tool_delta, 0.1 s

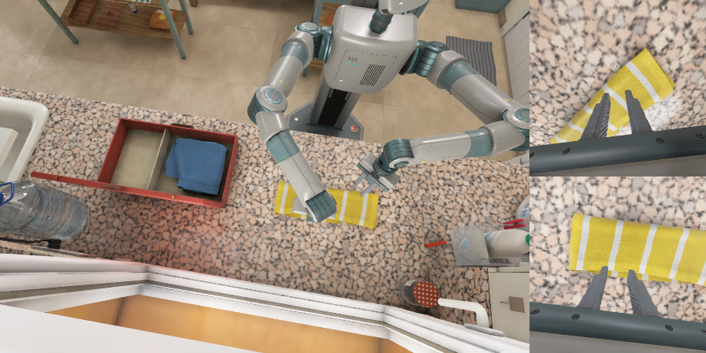R 166 999 208, 3 98 17, 99 0 -16, 38. L 362 1000 286, -12 98 -14, 69 -1 -72, 29. Base. Camera 1987, 1 95 32, 100 -1 0

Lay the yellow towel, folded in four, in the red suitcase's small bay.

R502521504500502500504 L492481501498495481506 B500500500
